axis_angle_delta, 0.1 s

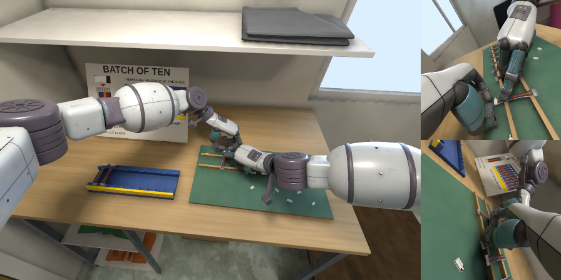R 671 -130 19, 45 -7 -89, 61 75 25, 0, tips 44 96 117, 40 136 150, 7 50 80. L 749 -68 11, -14 -7 -99, -3 100 -6, 0, tips 24 -43 133, 27 -70 135, 9 -54 93. Base. Head 0 46. Camera 199 0 630, 70 0 -71, 0 -100 0

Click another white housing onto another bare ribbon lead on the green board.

right position: 0.0 -0.2 -1.8; rotation: -0.83 0.55 -0.05 4.7; thumb: 0.0 0.0 0.0; index: 0.5 -1.4 0.4; middle: 0.0 0.0 0.0
left position: 0.1 0.1 -0.3; rotation: -0.21 0.98 -0.07 0.1; thumb: 0.0 -0.4 0.0; index: 0.0 0.5 0.0; middle: 0.0 0.0 0.0
base: 0.0 0.0 0.0
